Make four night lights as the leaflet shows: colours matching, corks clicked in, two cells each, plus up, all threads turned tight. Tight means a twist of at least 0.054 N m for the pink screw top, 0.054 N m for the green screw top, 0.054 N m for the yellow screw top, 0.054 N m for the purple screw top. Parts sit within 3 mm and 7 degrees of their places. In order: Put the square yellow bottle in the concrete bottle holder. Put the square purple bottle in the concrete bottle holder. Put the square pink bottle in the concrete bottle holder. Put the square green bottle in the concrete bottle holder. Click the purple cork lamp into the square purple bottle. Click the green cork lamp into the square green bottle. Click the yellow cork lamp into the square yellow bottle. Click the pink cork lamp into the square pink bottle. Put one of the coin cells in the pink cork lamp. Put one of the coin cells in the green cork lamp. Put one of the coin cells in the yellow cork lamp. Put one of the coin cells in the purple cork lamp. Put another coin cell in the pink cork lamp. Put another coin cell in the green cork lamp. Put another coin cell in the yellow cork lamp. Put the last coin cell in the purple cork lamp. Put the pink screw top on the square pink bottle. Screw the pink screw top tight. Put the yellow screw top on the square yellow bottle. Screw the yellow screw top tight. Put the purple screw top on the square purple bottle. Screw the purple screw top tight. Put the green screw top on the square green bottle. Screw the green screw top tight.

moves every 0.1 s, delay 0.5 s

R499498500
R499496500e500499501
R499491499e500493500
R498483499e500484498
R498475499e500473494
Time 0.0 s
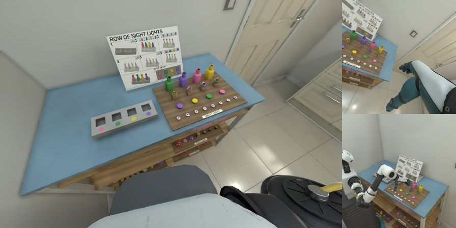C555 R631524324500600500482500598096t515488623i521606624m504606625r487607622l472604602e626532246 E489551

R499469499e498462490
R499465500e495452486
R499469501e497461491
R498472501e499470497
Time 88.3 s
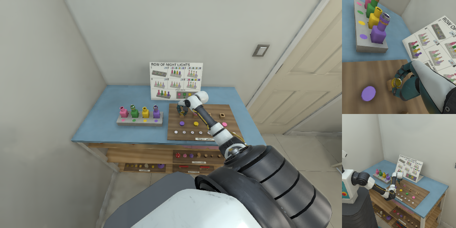C549 R522657389500600500431500572025t515526624i524566626m506565625r490541566l479540559e569617298 E468549

R499487499t503529489i497483494m499486494l500500498
R494476502t503527491i498484495m499487495r500501497l500500498
R485464506t503523492i498486495m500489495l500501498
R471461512i498486496m500489496r500501497l500501498
R458465518t503522493m500490496l500501498
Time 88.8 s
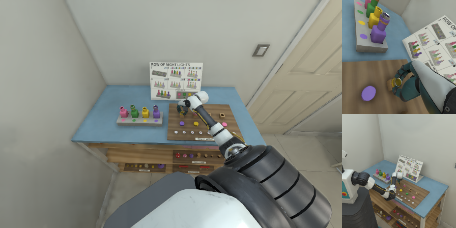C549 R523658389500600500431500572023t515528624i524566625m507564625r490540562l479540556e569617298 E468549

R449474522
R444478524t502522493r500501499l500501499
R443479520
R442478514t502526491i498485495m499488495r500501499
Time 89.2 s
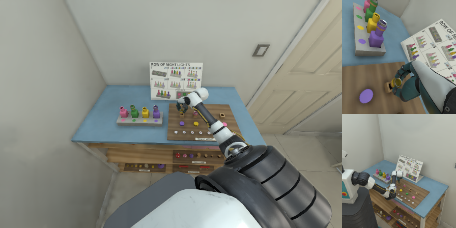C549 R520650390500600500431500572023t515528624i524566625m506564625r490541559l478540553e567616301 E468549

R444478504t503529489i498483494m499487494r500501499
R443476494t504533486i498481493m499485493
R446476481t503530488i498483494m500486494
R449476470t502523492i497486496m501490496
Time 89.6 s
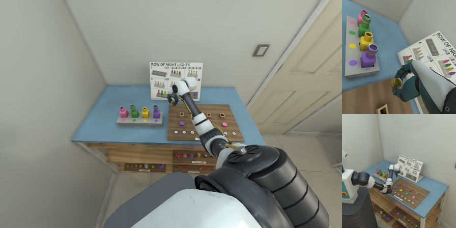C549 R503639398500600500431500572023t515527624i524566625m506564625r490542557l478541551e545616310 E468549

R454480463
R458486462t503524492m500489496
R466496468t503527491i498484495m499488495
R480507480t503529489i498482494m499486494
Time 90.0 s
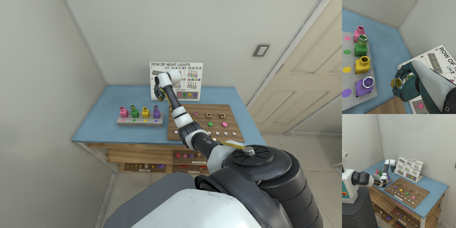C550 R481632401500600499431501572022t515528624i524566625m505564625r490543556l478542551e522610314 E468549

R493511491t503530488
Rt503523492i497486495m500489495
R500501499t502520494i497488496m500491496
Rt502519494
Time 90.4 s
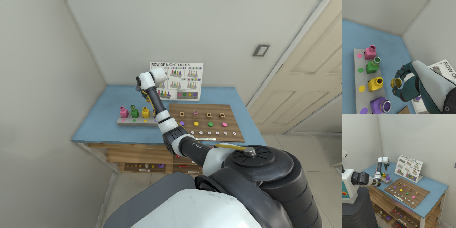C549 R463624389500600500431500572023t515527624i524566626m506564625r490543556l478542551e506611306 E468549

Rt502520494
Rt502521493i498487496
Rt503523493
Rt503524492i498486495m500490496
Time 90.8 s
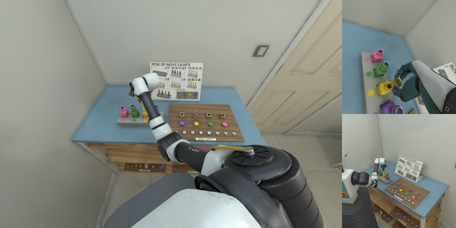C549 R458627384500600500431500572022t515528624i525566625m506564625r490543556l478542551e502612301 E468549

Ri498485495
hold
Rt503525492
R500498498
hold
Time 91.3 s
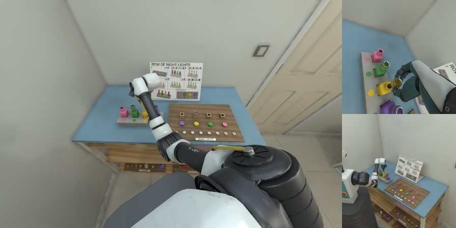C549 R457627384500600500431500572023t515527624i524566625m506564625r490543556l478542551e502612301 E468549

Rt503526491i497485495m500489495
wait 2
R500504498
R500511498500501500500
R500517498
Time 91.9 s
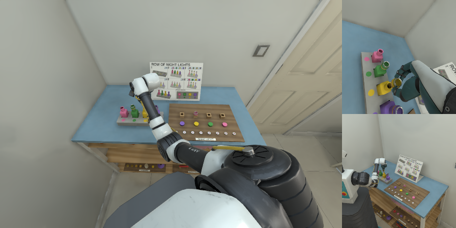C549 R458627384500600500431500572022t515527624i525565625m506564625r490543556l478542551e502612301 E468549

R500518499
R500516499
R501516498t503528489i497484494m500488495
R500515498t504532487i497482493m500487494
R500516498t504535486i497480493m500485494
R500515498t505536484i497479492m500484493
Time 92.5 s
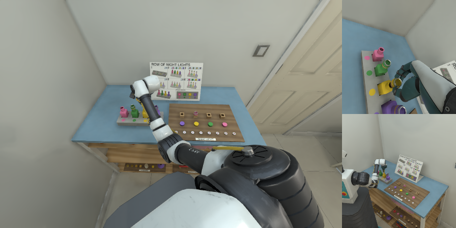C549 R458631383500600500431500573022t515527624i524565625m506564625r490543556l478542551e503614300 E468549

Rt505537484i496479492
Rt506536485i495480493m499485494
hold
R500503497t505534486i496481493m499486494
